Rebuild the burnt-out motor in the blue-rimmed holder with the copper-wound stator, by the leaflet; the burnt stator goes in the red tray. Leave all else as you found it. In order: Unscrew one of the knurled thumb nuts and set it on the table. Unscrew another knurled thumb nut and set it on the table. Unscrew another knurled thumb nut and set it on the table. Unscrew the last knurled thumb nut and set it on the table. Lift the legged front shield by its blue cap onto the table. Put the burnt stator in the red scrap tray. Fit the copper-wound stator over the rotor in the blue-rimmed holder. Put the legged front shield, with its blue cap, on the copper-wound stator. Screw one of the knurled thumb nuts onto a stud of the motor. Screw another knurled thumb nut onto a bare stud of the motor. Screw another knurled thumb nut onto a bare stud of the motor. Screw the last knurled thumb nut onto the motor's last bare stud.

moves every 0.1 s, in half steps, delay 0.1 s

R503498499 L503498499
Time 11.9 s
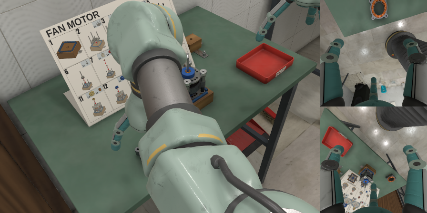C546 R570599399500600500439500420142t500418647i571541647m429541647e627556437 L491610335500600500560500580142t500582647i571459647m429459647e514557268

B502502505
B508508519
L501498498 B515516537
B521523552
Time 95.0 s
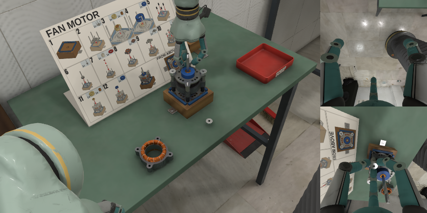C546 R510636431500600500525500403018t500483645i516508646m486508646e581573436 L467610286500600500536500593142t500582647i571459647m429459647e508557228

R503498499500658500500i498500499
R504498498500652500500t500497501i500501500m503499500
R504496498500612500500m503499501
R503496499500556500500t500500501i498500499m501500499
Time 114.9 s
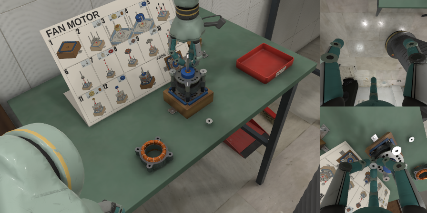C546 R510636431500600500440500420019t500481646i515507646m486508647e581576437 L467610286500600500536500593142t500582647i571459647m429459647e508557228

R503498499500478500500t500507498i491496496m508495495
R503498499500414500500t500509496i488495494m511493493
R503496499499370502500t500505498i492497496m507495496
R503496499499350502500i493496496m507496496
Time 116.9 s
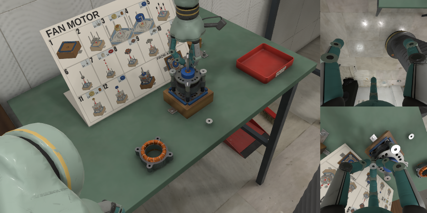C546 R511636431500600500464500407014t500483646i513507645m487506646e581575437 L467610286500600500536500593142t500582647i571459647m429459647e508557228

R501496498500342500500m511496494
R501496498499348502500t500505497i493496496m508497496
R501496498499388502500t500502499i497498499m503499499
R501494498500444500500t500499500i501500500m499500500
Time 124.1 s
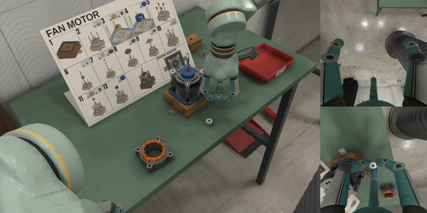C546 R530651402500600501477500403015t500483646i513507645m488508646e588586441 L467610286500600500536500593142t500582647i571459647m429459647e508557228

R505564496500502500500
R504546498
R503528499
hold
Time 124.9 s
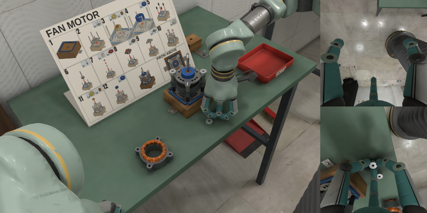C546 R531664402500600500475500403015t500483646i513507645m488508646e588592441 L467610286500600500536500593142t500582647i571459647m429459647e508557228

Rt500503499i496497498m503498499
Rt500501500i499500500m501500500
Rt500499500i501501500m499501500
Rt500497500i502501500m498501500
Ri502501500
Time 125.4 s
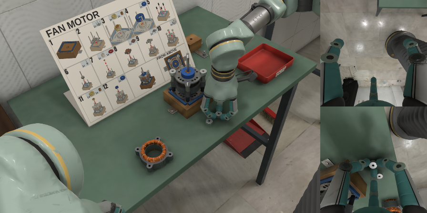C546 R530663402500600500475500403017t500482646i514508646m487509646e588592441 L467610286500600500536500593142t500582647i571459647m429459647e508557228

hold
Ri502501500m497502500
Ri502502500m496502500
Ri502502501
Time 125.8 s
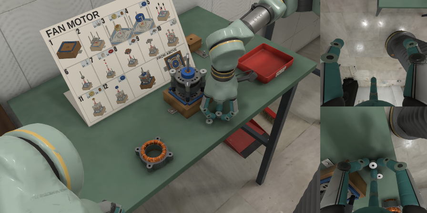C546 R530663402500600500475500403023t500479646i517509645m484510646e588592441 L467610286500600500536500593142t500582647i571459647m429459647e508557228

hold
R503490499i499500500m501499500
R503474499t500504499i495497498m506496498
R503450499t500501500i499499500m501499500
R502424501t500504499i495497498m504497498
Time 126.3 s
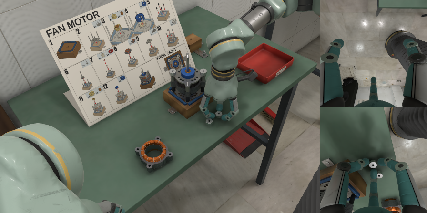C546 R531662402500600500475500403022t500480646i516510646m484510646e588592441 L467610286500600500536500593142t500582647i571459647m429459647e508557228

R501402503500496500500t500498501i502501501m497501501
R496384510500488500500t500498501e500428500
R489374521500476500500e499420497
R479374537498458499500i502501501e499418494
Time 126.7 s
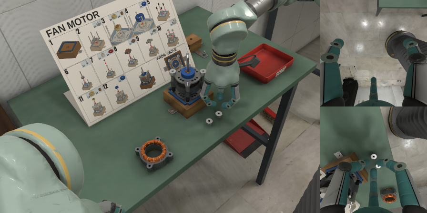C546 R530649402500600500477500403021t500481646i515509646m484509646e589584441 L467610286500600500536500593142t500582647i571459647m429459647e508557228

R471386553498442499500e496424491
R465408563498428499500e497432489
R462436568500422500500e491450487
R465464563500428500500
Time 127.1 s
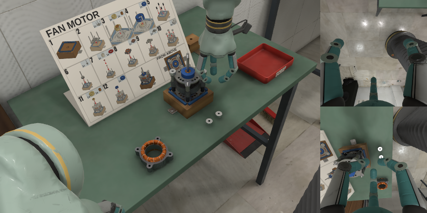C546 R525630411500600499510499400023t500480646i517510647m483510646e589569440 L467610286500600500536500593142t500582647i571459647m429459647e508557228

R472488551502440501500
R484508533502462501500
R492518516
hold
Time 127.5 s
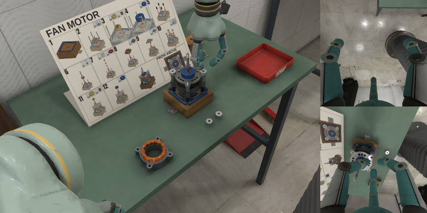C546 R521627418500600500538500408023t500480646i517510647m483510646e588567440 L467610286500600500536500593142t500582647i571459647m429459647e508557228

hold
hold
hold
R503508499500526500500
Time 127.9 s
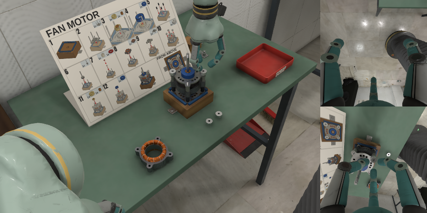C546 R520630419500600500541500409023t500480646i517510647m483510646e588569440 L467610286500600500536500593142t500582647i571459647m429459647e508557228

R504520500500552500500
R504528500500574500500
R504530500500580500500
R504526500500572500500
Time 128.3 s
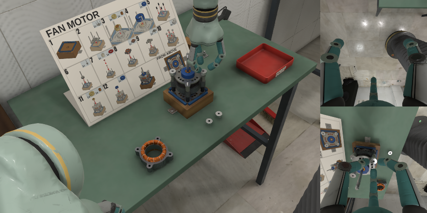C546 R520632419500600500521500402023t500480646i517510647m483510646e588571440 L467610286500600500536500593142t500582647i571459647m429459647e508557228

R503520499499558502500t500504500i496498500m503499500
R503512499499536502500t500505500m504498500
Rt500505500i495497500
Rt500500499i495497500m503498500
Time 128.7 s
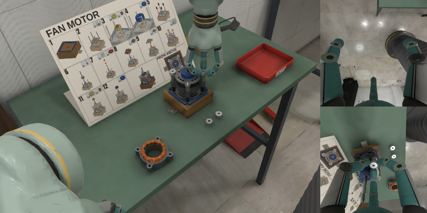C546 R521636419500600500485499401017t500483647i514508647m486509646e588575441 L467610286500600500536500593142t500582647i571459647m429459647e508557228

Rt500502499i497498498m502498499
Rt500506497i493496495m506495496
Rt500510496i489494493m511493494
Rt500510496i488494494m511493494
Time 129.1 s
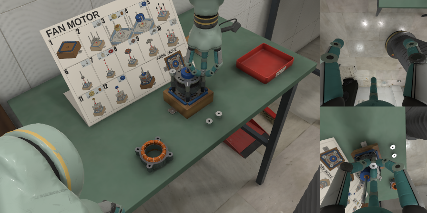C546 R521636419500600499484499401015t500484646i513507646m487508646e588575441 L467610286500600500536500593142t500582647i571459647m429459647e508557228

R503496499500494500500i488494494
R501496498500456500500t500506497i492496496m507495496
R501498498500410500500
R501498498500374500500
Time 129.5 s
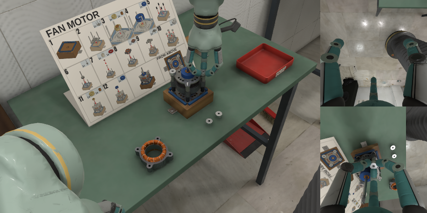C546 R521636419500600499489499401014t500485646i513508646m487508646e588575441 L467610286500600500536500593142t500582647i571459647m429459647e508557228

R501498498502356501500m508496496
R501496498502350501500
R503498499502354501500t500505498i494495497m507497497
R503498499500394500500t500502499i498498499m502499499
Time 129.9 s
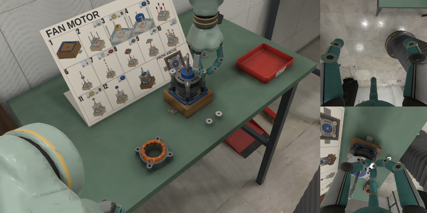C546 R521636419500600500566500425015t500484646i512508646m486507646e588571440 L467610286500600500536500593142t500582647i571459647m429459647e508557228

R503498499500446500500t500499500i501500500m499500500
R501498498500524500500t500499500i501501500m499500500
R501498498500588500500
R503498499500630500500
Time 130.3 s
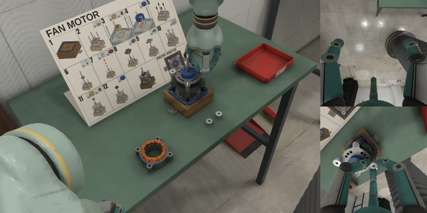C546 R520636419500600500585500447018t500483646i514509646m485508646e588571440 L467610286500600500536500593142t500582647i571459647m429459647e508557228

R503498499500650500500
R503498499500656500500
R503498499500652500500t500503500i497497500m500501500
R503498499500612500500t500499500i496497500
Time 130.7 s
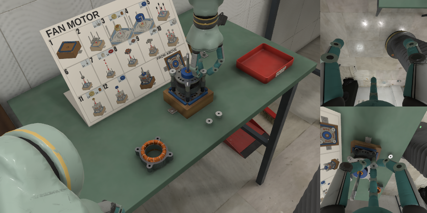C546 R520636419500600500526500403018t500483646i514509647m485508646e588574440 L467610286500600500536500593142t500582647i571459647m429459647e508557228

R503498499500556500500t500501499i498498498m502499499
R501498498500478500500t500504498i493497496m507495497
R500498500500414500500t500508496i489495493m511492494
R500498500500370500500t500507497i490495495m509494495
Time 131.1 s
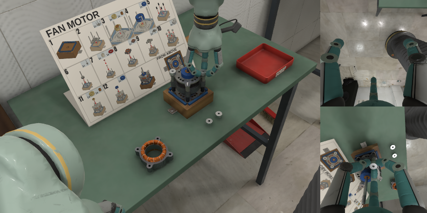C546 R521637419500600500490500401015t500484646i513507646m486509646e588575441 L467610285500600500536500593142t500582647i571459647m429459647e508557228

R500496500499350502500t500505498i493496496m507497497
R501496498499342502500t500505498i492495496m508496496
R501496498501348503500t500504499i493496497m507497497
R501496498502388501500t500501499i497499499m502499499e493480493
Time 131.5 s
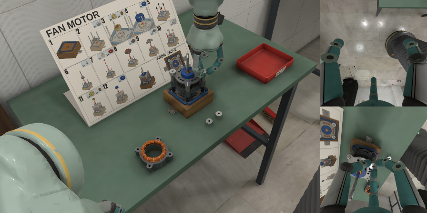C546 R521637419500600499556499417014t500485645i513507646m487509646e588573440 L467610286500600500536500593142t500582647i571459647m429459647e508557228

R501496498502444501500t500499500i500501500m499500500
R502496497500522500500
R504498498500586500500
R503498499498630499500
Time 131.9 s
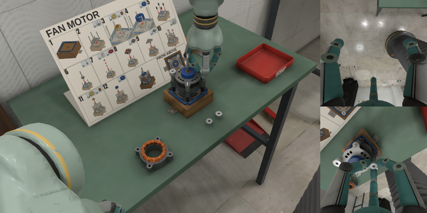C546 R520636419500600500582500442018t500484646i515508647m485509646e588571440 L467610286500600500536500593142t500582647i571459647m429459647e508557228

R503498499500650500500
R503498499500658500500t500501499i499499499
R503498499500652500500t500498501i500501500m502498501
R503498499500612500500
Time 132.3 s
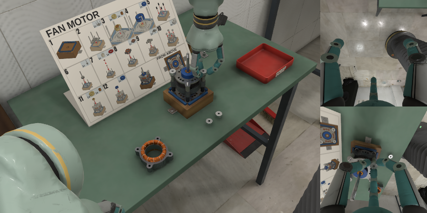C546 R520636419500600500526500403018t500483646i515507646m485509646e588573440 L467610286500600500536500593142t500582647i571459647m429459647e508557228

R501498498500556500500t500501500i497500499m501499499
R503498499500478500500t500505498i493496497m506496496
R502498501500414500500t500509496i489493494m509492493
R502496501500370500500i489494494m510493494
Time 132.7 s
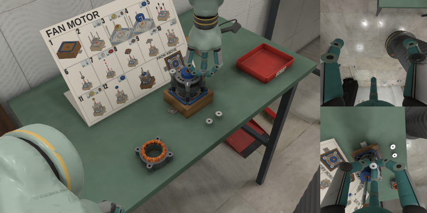C546 R521637419500600500490500400016t500484646i513508646m487509646e588575441 L467610285500600500536500593142t500582647i571459647m429459647e508557228

R502496501500350500500t500504498i494495497m507497497
R503496499500342500500t500504498i494494496m508496496
R501496498499348502500i495495497m507497497
R501496498499388502500t500502499i498498499m502499499
